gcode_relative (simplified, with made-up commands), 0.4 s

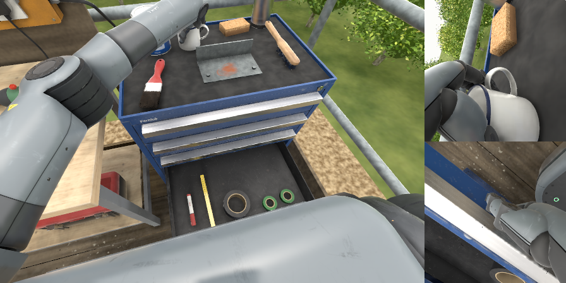R 103 -287 104, 100 -1 7, 7 1 -100, 0, tips 66 95 79, 27 74 102, 6 77 107, -15 71 102. L 782 -100 495, 34 22 -91, -65 76 -6, 72, tips 17 -2 124, 27 -89 125, 6 -93 125, -16 -89 121. Camera 117 -17 832, 51 -13 -85, -24 -97 0

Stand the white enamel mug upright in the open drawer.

T1 M100 (index) 0.0 -1.1 -0.7
T2 G91 G1 X-7.4 Y3.1 Z36.9 A0.0 B0.0 C0.0 S57.5
T2 M100 (thumb) 0.7 -1.2 0.2
T2 M100 (middle) 0.0 1.6 0.1
